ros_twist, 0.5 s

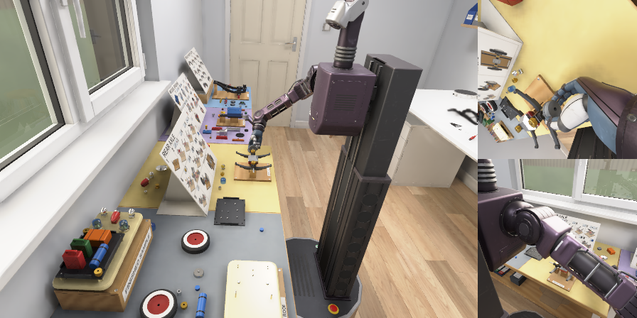R 321 -271 70, 0 100 -2, 26 -2 -96, 29, tips 13 19 104, 20 60 105, 6 60 105, -9 36 47, -18 35 43. Base. Camera 361 984 734, 2 -86 -50, -100 -4 3

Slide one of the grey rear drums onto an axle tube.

twist: {linear: {x: 0.000, y: 0.024, z: -0.001}, angular: {x: 0.00, y: 0.00, z: 0.00}}
gripper: {position: 0.014}
thumb: {thumb_x: 0.000, thumb_y: 0.000, thumb_z: 0.000}
index: {index_x: 0.000, index_y: 0.000, index_z: 0.000}
middle: {middle_x: 0.000, middle_y: 0.000, middle_z: 0.000}
ring: {ring_x: 0.000, ring_y: 0.000, ring_z: 0.000}
little: {little_x: 0.000, little_y: 0.000, little_z: 0.000}
cmd_vel: {linear: {x: 0.000, y: 0.000}, angular: {z: 0.000}}
